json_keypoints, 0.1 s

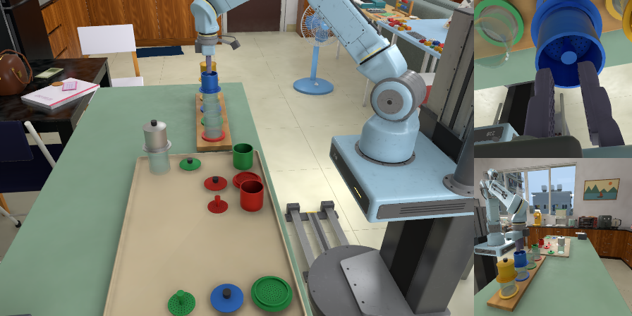R 547 -360 997, 0 -1 -100, -2 -100 1, 19. Base. Camera 587 881 1428, -9 -84 -54, -99 11 0
{"arm": {"points": [546.7, -359.0, 1117.2, 547.6, -340.4, 997.0, 547.0, -379.9, 997.4]}, "base": [0.0, 0.0, 0.000]}

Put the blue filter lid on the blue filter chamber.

{"arm": {"points": [547.4, -325.1, 1142.4, 548.1, -306.2, 1022.3, 547.6, -345.6, 1022.6]}}
